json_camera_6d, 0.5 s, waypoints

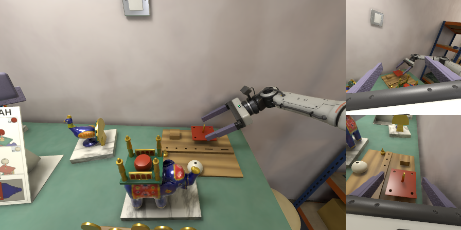R 143 52 627, -82 45 35, 4 -56 82, 114. L -216 -29 192, 71 -34 62, 67 5 -74, 128. Base. Camera 463, 0 -83 -56
{"right": {"position": [0.143, 0.052, 0.627], "rotation": [-0.572, -0.690, -0.444, 0.040, -0.564, 0.825], "gripper": 0.114}, "left": {"position": [-0.216, -0.029, 0.192], "rotation": [-0.221, -0.940, -0.261, 0.673, 0.046, -0.738], "gripper": 0.128}, "base": [0.000, 0.000, 0.000]}

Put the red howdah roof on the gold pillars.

{"right": {"position": [0.133, 0.071, 0.640], "rotation": [-0.572, -0.690, -0.444, 0.041, -0.565, 0.824], "gripper": 0.114}, "left": {"position": [-0.215, -0.029, 0.191], "rotation": [-0.221, -0.940, -0.261, 0.674, 0.047, -0.738], "gripper": 0.128}, "base": [0.000, 0.000, 0.000]}
